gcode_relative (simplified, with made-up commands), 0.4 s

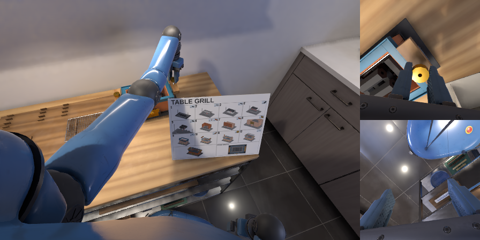R 175 -214 839, 0 0 -100, 0 100 0, 94. L 745 209 1037, -1 0 -100, -27 -96 0, 29. Base. Camera 102 17 1589, 57 14 -81, 24 -97 0

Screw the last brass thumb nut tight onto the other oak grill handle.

T2 G91 G1 X-0.2 Y-0.5 Z-4.0 A0.0 B0.0 C0.3 S18.4
